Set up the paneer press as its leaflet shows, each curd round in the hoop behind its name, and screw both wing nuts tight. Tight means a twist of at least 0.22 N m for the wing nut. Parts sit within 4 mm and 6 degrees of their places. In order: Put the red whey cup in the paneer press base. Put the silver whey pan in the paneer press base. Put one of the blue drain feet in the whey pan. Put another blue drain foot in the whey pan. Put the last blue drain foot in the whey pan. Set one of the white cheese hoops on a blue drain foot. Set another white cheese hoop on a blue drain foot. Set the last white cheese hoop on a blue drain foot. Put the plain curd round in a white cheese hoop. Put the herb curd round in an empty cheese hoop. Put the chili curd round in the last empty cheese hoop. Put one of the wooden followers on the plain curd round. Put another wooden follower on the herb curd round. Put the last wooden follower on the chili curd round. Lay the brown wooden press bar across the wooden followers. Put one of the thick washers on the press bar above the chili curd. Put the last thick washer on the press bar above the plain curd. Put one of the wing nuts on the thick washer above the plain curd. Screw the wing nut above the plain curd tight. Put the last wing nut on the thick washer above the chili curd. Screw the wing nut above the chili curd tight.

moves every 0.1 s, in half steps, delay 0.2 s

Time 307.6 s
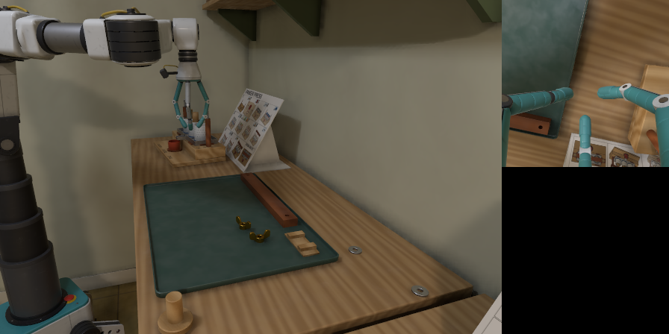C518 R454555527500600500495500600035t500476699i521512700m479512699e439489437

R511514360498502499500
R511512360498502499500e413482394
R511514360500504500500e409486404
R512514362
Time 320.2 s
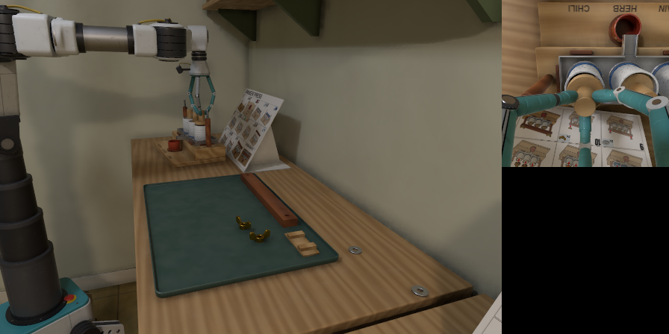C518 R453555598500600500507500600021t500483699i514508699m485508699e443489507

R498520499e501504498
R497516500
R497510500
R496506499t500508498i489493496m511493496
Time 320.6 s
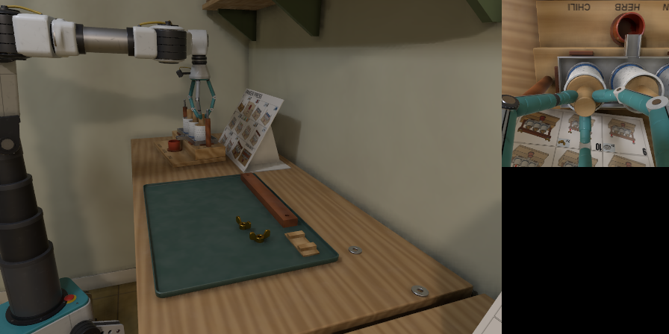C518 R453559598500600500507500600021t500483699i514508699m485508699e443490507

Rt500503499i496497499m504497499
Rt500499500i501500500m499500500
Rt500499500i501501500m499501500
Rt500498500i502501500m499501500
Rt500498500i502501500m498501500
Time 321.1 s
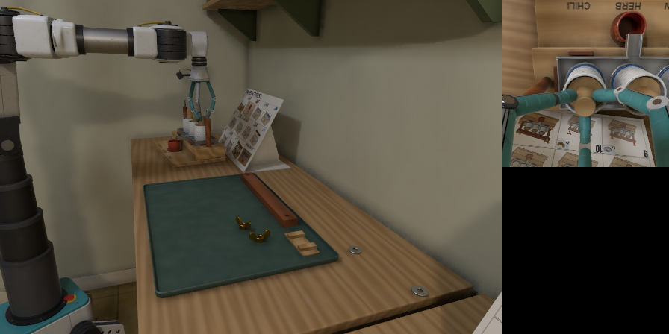C518 R453560598500600500507500600023t500482699i515509699m484509700e443490506

Rt500495500i505503500m496502500
Rm496502500
hold
Rm499501500
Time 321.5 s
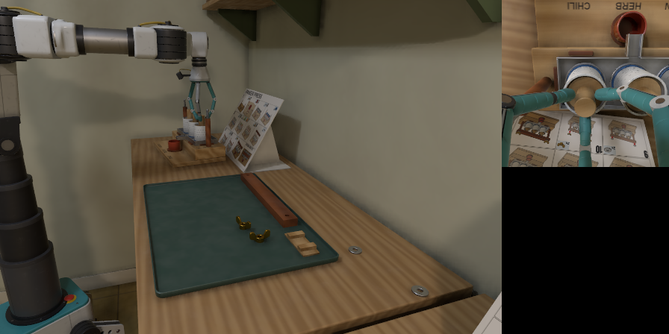C518 R453560598500600500507500600031t500478699i519511699m481511700e443490506

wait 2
R497480500
R498462499
R503428490500504500500
R510406473500508500500t500497500i502501500m497501500
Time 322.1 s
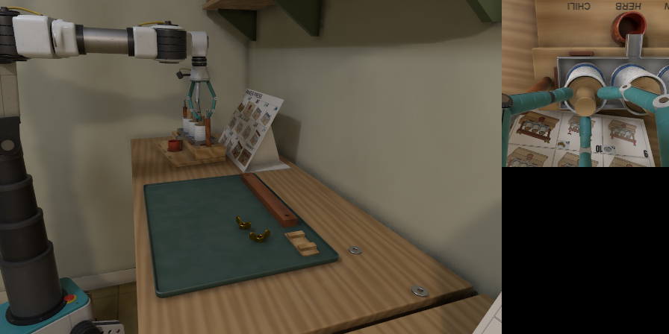C518 R453559598500600500507500600035t500476699i521512699m479512700e443490506

R526400445500516500500t500491500i507504500m493504500
R541418418500524500500t500486500i512507500m488507500
R554448399499530502500
R561478386499534502500e518492402
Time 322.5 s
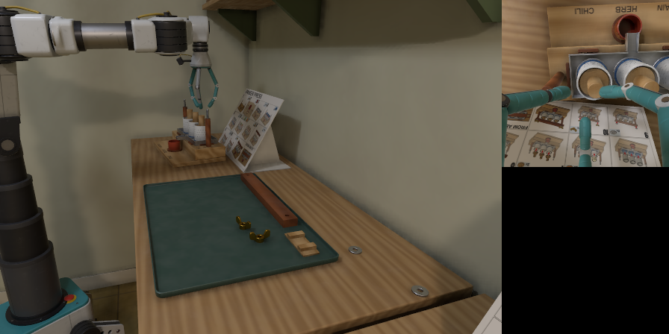C518 R456545593500600500513500599046t500470699i525514700m475515700e444485503

R563502383499536502500e516502398
R562518382500536500500e510506396
R562528382498536499500
R562530385498534499500
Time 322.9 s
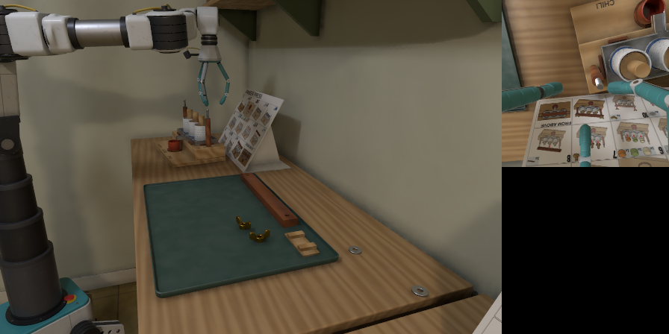C518 R467542574500600500532500595064t500462699i533519699m467519700e447483487

R562534385498536499500
R560534383500536500500
R560534383500536500500
R560534383500534500500
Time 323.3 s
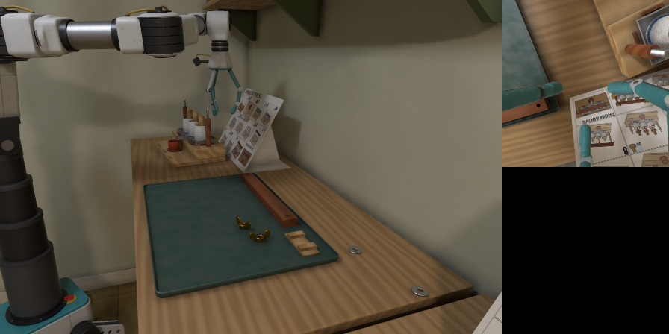C518 R478547555500600500551500586064t500462699i533519699m467519700e448485470

R560534383500534500500e486508426
R562534385498534499500e482504428
R562534385498536499500
R560534383498536499500
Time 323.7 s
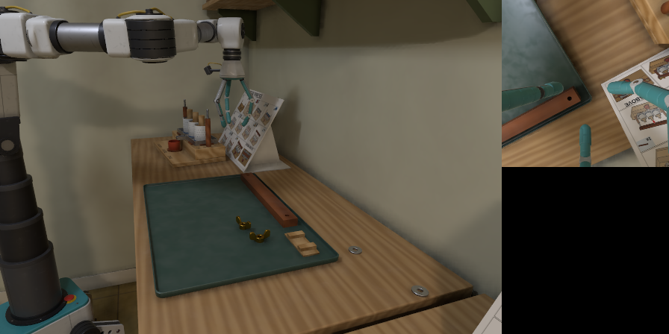C518 R489554535500600500567500574064t500462699i533519699m467519700e445488455

R560536383500536500500
R560538383500534500500
R561544386500534500500
R557554391498532499500
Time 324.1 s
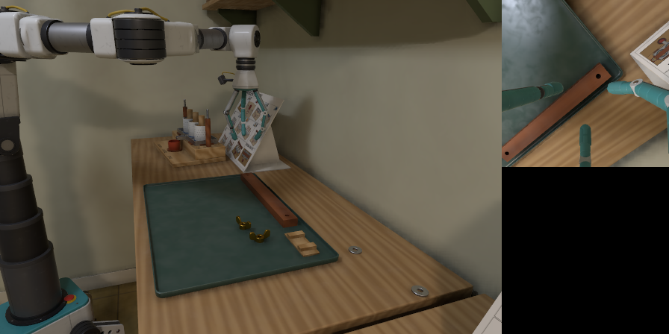C518 R500560515499600500581500558064t500462699i533519699m467519700e442489445

R556566397500532497500
R549578407500528497500
R540592423500524497500
R529600442500518500500
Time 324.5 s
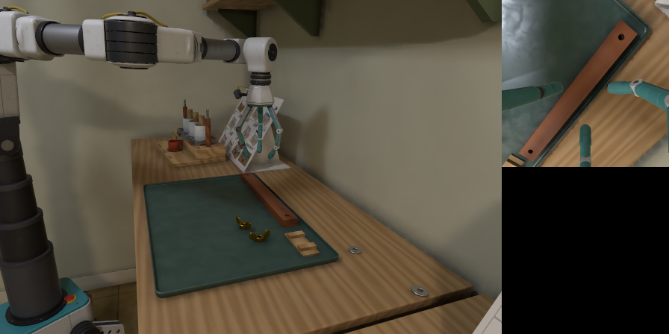C518 R511570497499600500591501542064t500462699i533519699m467519700e440491439

R514588466e506518516
R504566483
R499534494500502497500
R497514498
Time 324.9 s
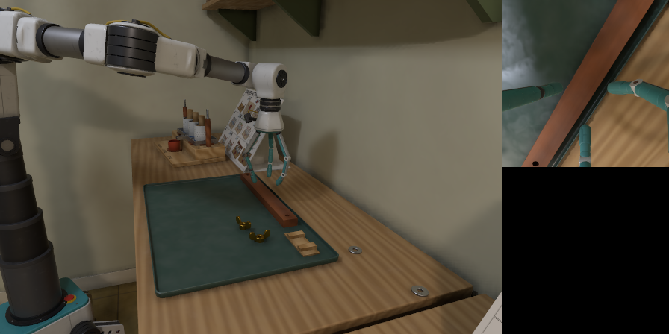C518 R516587488499600500594501533064t500462699i533519699m467519700e440494439

hold
hold
hold
R497500500
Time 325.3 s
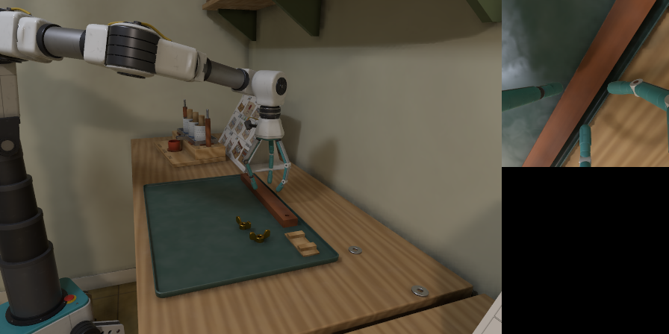C518 R516590488500600500595500532064t500462699i533519699m467519700e440495439

R497506500
R497516500
R497524500
R497528500
R496526499
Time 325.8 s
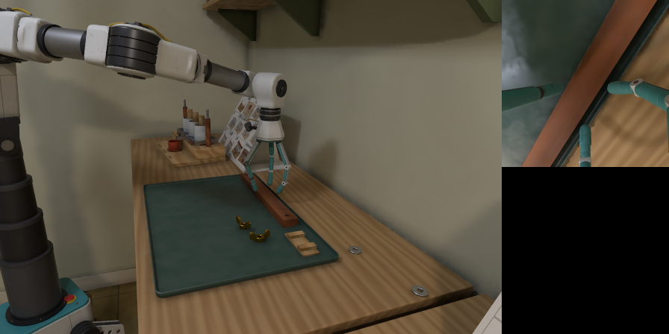C518 R517592488500600500595500532064t500462699i533519699m467519700e440495439

R496518499
R496512499t500502500i498499500m503499500
R496506499t500505500i496498500m505497500
hold
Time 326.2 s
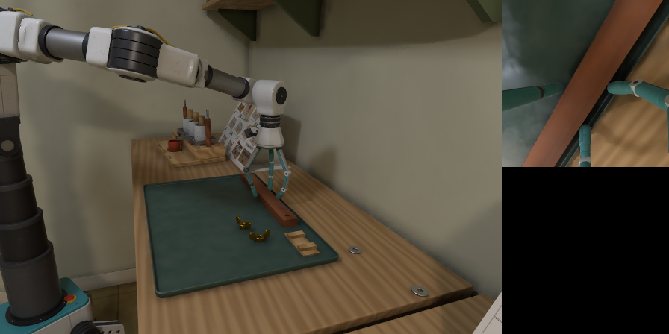C518 R517596488500600500595500532064t500462699i533519699m467519700e440497441

R496500499t500505500i496498500m504497500
Rt500499500i496497500m505497500
Rt500499500i496497500m501500500
Ri496497500
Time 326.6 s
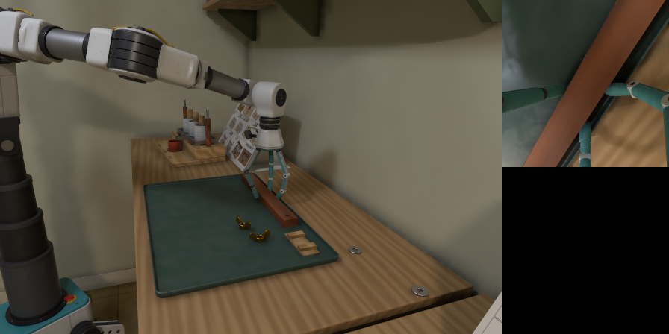C518 R516597488500600500595500532054t500466699i529517700m472517700e440497441

Ri496497500
Ri496497500m499500500
Ri495497500
Rt500502500i498498499m502498499
Rt500507499i494495498m508495498
Rt500511498i490492496m513492497
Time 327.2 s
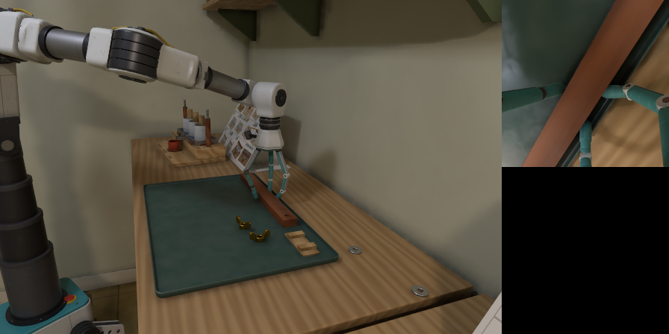C518 R517598488500600500595500532051t500464699i523515700m472516700e440497441

Rt500512497i488490496m512492497
Rt500514497i489489496m509492497
Ri493489497m504492498
Rt500513498i495489498m503491499
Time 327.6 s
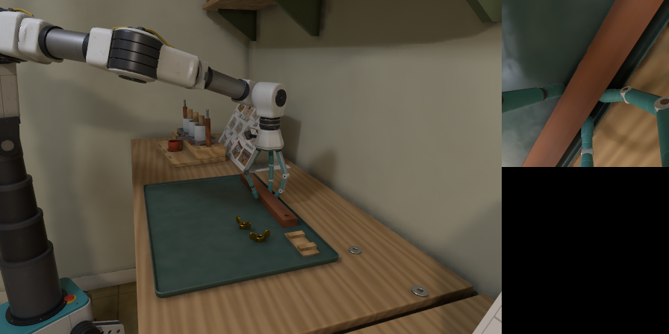C518 R517598488500600500595500532040t500466699i518514698m481514698e440497441

R496486502i496488498m502491499
R493472503
R480452515
R457434533500498500500t500514497i498488498m502491498
R432426555
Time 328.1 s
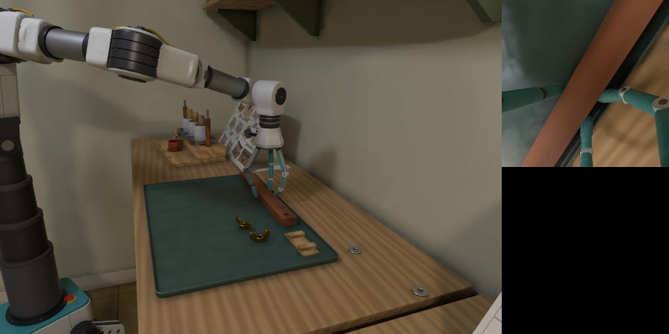C518 R516596488500600500595500532040t500465700i517513698m481513698e440497440

R413426571m501491499
R403436578500498500500
R399442580500496500500i498489498m500491499
R398448582
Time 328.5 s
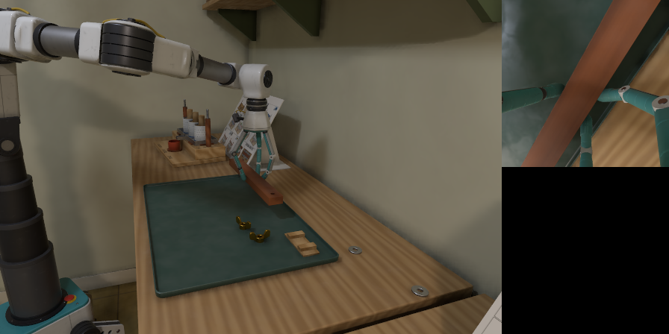C518 R505585497500600500594500533040t500464699i518512699m481512698e438494435

R397450584e504490505
R396452585499498502500i491493496m508494497e508490516
R396454585500496503500
R394454584
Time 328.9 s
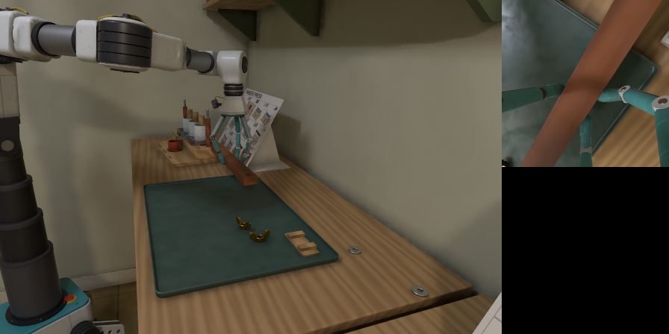C518 R489576511501600500594499534040t500464699i518512698m481512698e438492434

R397454584502496501500i494490498m505492498
R397454584
R397454586500496500500i496489498
R400454589e523490558
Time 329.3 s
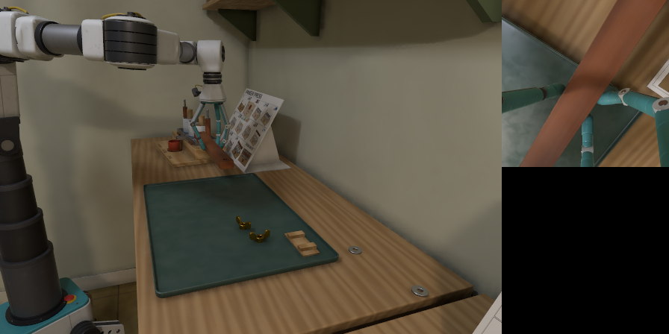C518 R471569525500600500593500536037t500465699i514513698m484513698e439491438

R403454593499496502500e525488569
R409452597m503491498
R416450602
R424450608500496500500
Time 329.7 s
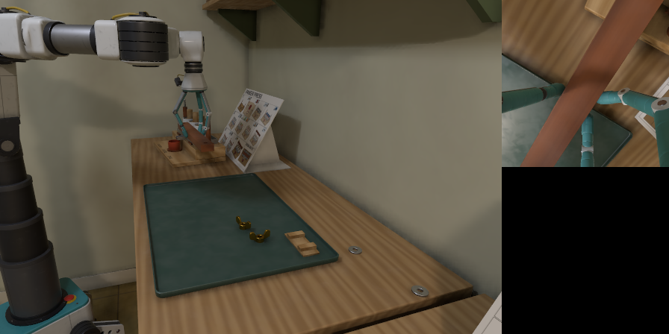C518 R455562540500600500592500538037t500465699i515513698m484513698e443490447

R432452614i497489497m502491498
R443452619502496501500
R455452622
R467452626502496501500
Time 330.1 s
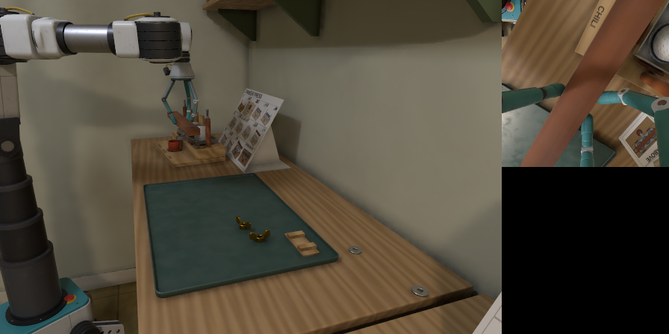C518 R443554558500600500592500540037t500465699i515513698m484512698e447488465

R480454628i498489498
R496456630500496500500e484474626
R508458631
R521462630
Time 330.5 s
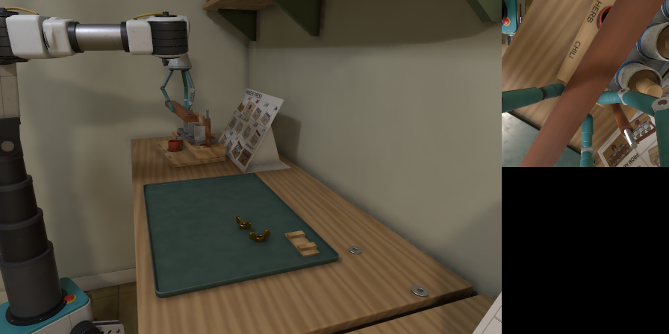C518 R438547580499600500591501542037t500465699i515512698m484512698e447486487

R526466629501498498500i499488498m501492498
R531474625
R531486620503496500500
R524500598m500491499
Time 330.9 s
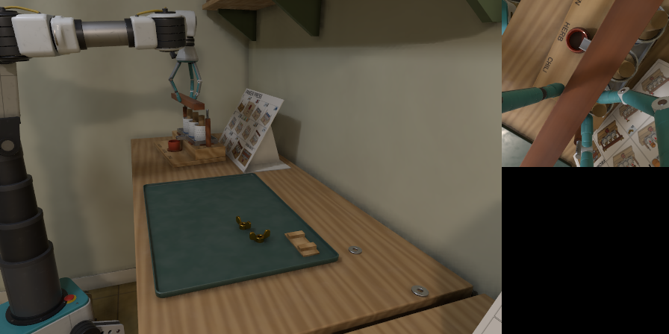C518 R442541602499600499590501543037t500464699i515512698m484512697e442482509

R515516565
R507520532
R501514508
hold
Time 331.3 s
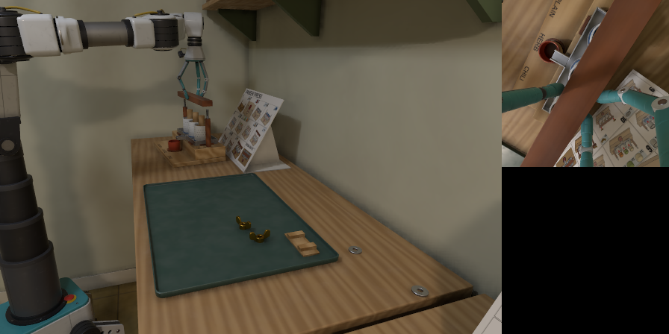C518 R446542618498600500590502544038t500464699i515512698m483512697e434481527

hold
R496498499500500497500
hold
hold
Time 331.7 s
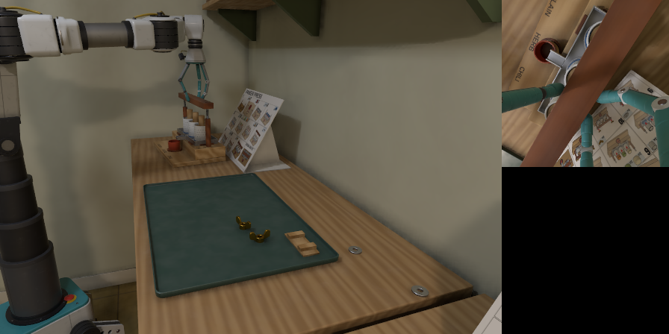C518 R446544618499600500590501544038t500464699i515512698m483512697e433482527

R499498502499500502500
R502500501499500504500
R502504501
R500508500498500503500
